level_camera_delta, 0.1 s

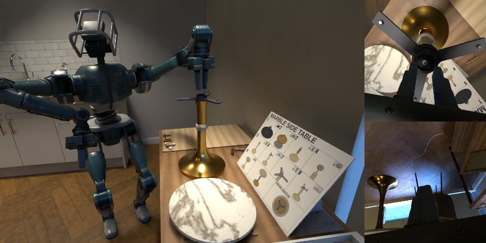R -422 437 702, 12 82 -56, 98 0 20, 0. L 76 163 858, 0 100 0, 81 0 58, 24. Base. Camera 559, -1 35 94, 100 4 0

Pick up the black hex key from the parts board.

R500500500 L499498504500502500500 B500500500
